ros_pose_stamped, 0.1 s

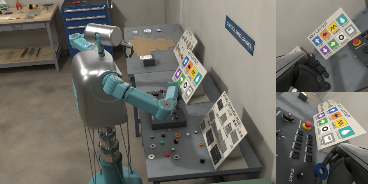R 493 -94 143, 0 -1 -100, 72 70 0, 20, tips 17 22 107, 17 70 108, 6 45 63. L 312 420 319, 0 1 -100, -100 -1 0, 8, tips 15 -35 125, 24 -58 125, 6 -59 126. Base. Camera -232 -1640 1304, 24 82 -53, 95 -31 -6
right_pose: {position: {x: 0.4929, y: -0.0944, z: 0.1432}, orientation: {x: 0.388, y: 0.922, z: -0.003, w: 0.000}}
right_gripper: {position: 0.0196}
right_thumb: {thumb_x: 0.0168, thumb_y: 0.0225, thumb_z: 0.1067}
right_index: {index_x: 0.0173, index_y: 0.0696, index_z: 0.1076}
right_middle: {middle_x: 0.0060, middle_y: 0.0446, middle_z: 0.0631}
left_pose: {position: {x: 0.3122, y: 0.4197, z: 0.3190}, orientation: {x: -0.709, y: 0.705, z: 0.001, w: 0.003}}
left_gripper: {position: 0.0085}
left_thumb: {thumb_x: 0.0148, thumb_y: -0.0351, thumb_z: 0.1246}
left_index: {index_x: 0.0241, index_y: -0.0584, index_z: 0.1252}
left_middle: {middle_x: 0.0063, middle_y: -0.0588, middle_z: 0.1257}
base: {forward: 0.0000, left: 0.0000, turn_left: 0.000}

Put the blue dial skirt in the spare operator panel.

right_pose: {position: {x: 0.4793, y: -0.0545, z: 0.1492}, orientation: {x: 0.408, y: 0.913, z: -0.003, w: 0.000}}
right_gripper: {position: 0.0043}
right_thumb: {thumb_x: 0.0168, thumb_y: 0.0280, thumb_z: 0.1047}
right_index: {index_x: 0.0180, index_y: 0.0638, index_z: 0.1060}
right_middle: {middle_x: 0.0060, middle_y: 0.0447, middle_z: 0.0631}
left_pose: {position: {x: 0.3122, y: 0.4196, z: 0.3190}, orientation: {x: -0.709, y: 0.705, z: 0.000, w: 0.003}}
left_gripper: {position: 0.0087}
left_thumb: {thumb_x: 0.0148, thumb_y: -0.0345, thumb_z: 0.1243}
left_index: {index_x: 0.0239, index_y: -0.0591, index_z: 0.1260}
left_middle: {middle_x: 0.0063, middle_y: -0.0590, middle_z: 0.1257}
